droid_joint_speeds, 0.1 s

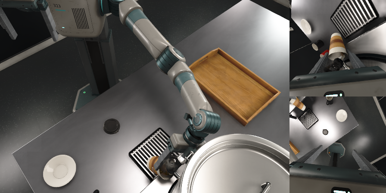R joints 142 6 -106 69 142 -101 61, 522 26 1475, 0 0 -100, 0 -100 0, 128. L joints 79 40 -41 35 79 -90 5, 818 493 1116, 33 -42 -84, -18 85 -50, 77. Torso joints 799. Camera 1077 420 1976, -56 -3 -83, -6 100 1

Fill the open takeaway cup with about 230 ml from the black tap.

[0.00, 0.00, 0.00, 0.00, 0.00, 0.00, 0.00, 0.00, 0.00, 0.00, 0.00, 0.00, 0.00, 0.00, 0.00, 0.45, 0.000]
